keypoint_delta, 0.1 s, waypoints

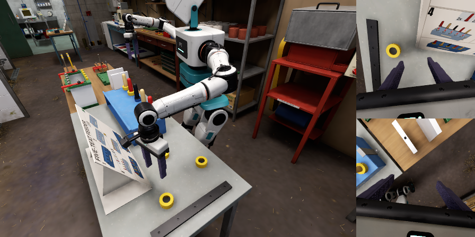R -368 367 1434, 0 100 0, 21 0 98, 128. L -111 548 446, 0 100 1, -75 0 66, 71. Base. Camera 643, -3 57 82, 100 4 0

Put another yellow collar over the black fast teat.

R499500500503500500500500500 L532526439479501452522500545 B500500500
